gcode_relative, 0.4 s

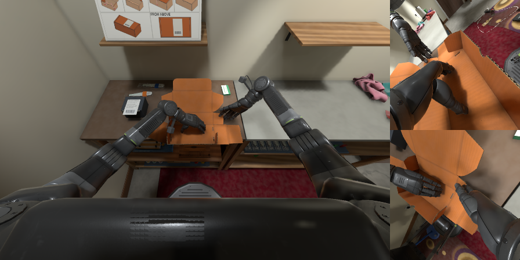R 447 -175 862, -77 45 -46, 62 31 -72, 30, tips 55 104 74, 28 143 97, -5 154 101, -18 145 97, -40 124 84. L 438 10 775, 2 -4 -100, 0 100 -4, 96, tips 15 14 121, 21 -106 124, 4 -106 125, -12 -107 121, -27 -103 103. Base. Head 0 58. Camera 64 -3 1411, 52 0 -86, 0 -100 0

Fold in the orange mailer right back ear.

T1 G91 G1 X-1.2 Y0.1 Z0.0 A0.0 B0.0 C0.0 S27.7
T1 M100 (index) -1.1 -0.7 0.7
T1 M100 (middle) 4.5 -1.2 0.7
T2 G91 G1 X0.0 Y0.0 Z0.0 A0.0 B0.0 C0.0 S90.6
T2 M100 (middle) -0.3 -1.1 0.9
